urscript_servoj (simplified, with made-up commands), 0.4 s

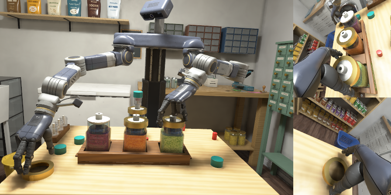R joints 41 79 -94 40 74 -43 20, 700 -418 865, 0 0 -100, 97 -26 0, 96, tips 15 -12 123, 24 106 124, 6 107 125, -10 40 66, -21 39 59. L joints 24 82 -81 70 93 -60 -23, 581 14 969, 0 0 -100, -42 91 0, 96, tips 15 10 124, 24 -106 124, 6 -105 126, -10 -42 59, -21 -40 53. Torso joints 570. Base. Camera 1277 -132 1187, -98 6 -19, 5 100 5
right: servoj([0.7189, 1.3730, -1.6439, 0.6894, 1.2875, -0.7515, 0.3523])
right: rq_move(0)
right: set_thumb([0.015, -0.012, 0.123])
right: set_index([0.024, 0.106, 0.124])
right: set_middle([0.006, 0.107, 0.125])
right: set_ring([-0.010, 0.040, 0.066])
right: set_little([-0.021, 0.039, 0.059])
left: servoj([0.4141, 1.4353, -1.4219, 1.2148, 1.6272, -1.0548, -0.4050])
left: rq_move(0)
left: set_thumb([0.015, 0.010, 0.124])
left: set_index([0.024, -0.106, 0.124])
left: set_middle([0.006, -0.105, 0.126])
left: set_ring([-0.010, -0.042, 0.059])
left: set_little([-0.021, -0.040, 0.053])
set_torso([0.570])
set_base([0.000, 0.000, 0.0000])

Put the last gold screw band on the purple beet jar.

right: servoj([0.7172, 1.3718, -1.6441, 0.6865, 1.2875, -0.7501, 0.3514])
left: servoj([0.4097, 1.5009, -1.5405, 1.4492, 1.1139, -1.0532, 0.6644])
left: set_thumb([0.015, 0.011, 0.124])
left: set_middle([0.006, -0.106, 0.126])
left: set_ring([-0.010, -0.041, 0.064])
left: set_little([-0.020, -0.039, 0.057])
set_base([0.000, 0.000, -0.0002])
